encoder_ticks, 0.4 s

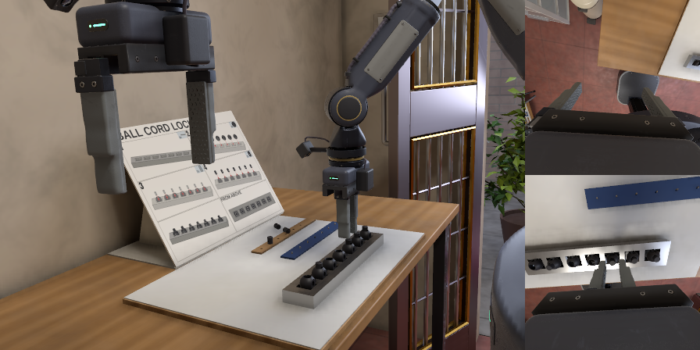R joints -3 36 -2 110 -31 39 32, 434 -194 74, 0 0 -100, -8 -100 0, 23. L joints -4 9 -14 92 -18 77 -6, 418 342 297, 0 0 -100, 0 -100 0, 110. Torso joints 506. Camera 151 675 369, 45 -87 -20, -89 -45 -5
2010,2454,2030,3300,1695,2495,2408,23,1997,2151,1889,3091,1842,2923,1985,110,506

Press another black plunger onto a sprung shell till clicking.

2077,2519,2102,3130,1688,2603,2148,23,1997,2152,1889,3090,1842,2922,1985,110,506
